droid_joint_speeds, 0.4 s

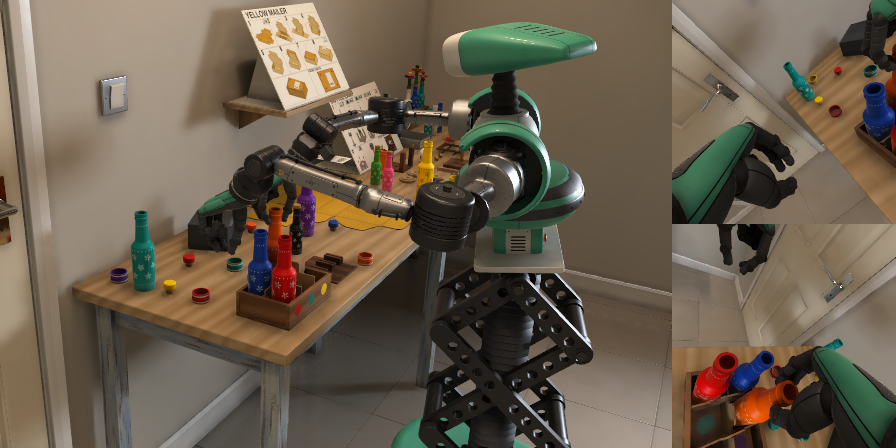R joints 94 11 -85 88 60 -68 48, 523 133 216, 0 0 -100, 84 54 0, 23, tips 15 28 124, 24 66 125, 6 65 125, -11 42 56, -22 42 51. L joints 94 77 -80 95 93 -59 -5, 553 380 241, 1 0 -100, -93 36 -1, 13, tips 15 -33 124, 24 -61 125, 6 -61 125, -10 -40 66, -21 -40 59. Torso joints 241. Base. Camera 97 1654 822, 17 -92 -36, -98 -20 5

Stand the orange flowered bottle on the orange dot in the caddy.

[-0.12, 0.00, -0.07, -0.01, -0.13, 0.09, 0.04, 0.91, 0.000, 0.000, 0.000, 0.000, 0.000, 0.000, 0.000, 0.000, 0.000, 0.000, 0.000, 0.000, 0.000, 0.000, 0.000, 0.00, 0.00, 0.00, 0.00, 0.00, 0.00, 0.00, 0.87, 0.000, 0.000, 0.000, 0.000, 0.000, 0.000, 0.000, 0.000, 0.000, 0.000, 0.000, 0.000, 0.000, 0.000, 0.000, 0.000, 0.000, 0.000, 0.000]
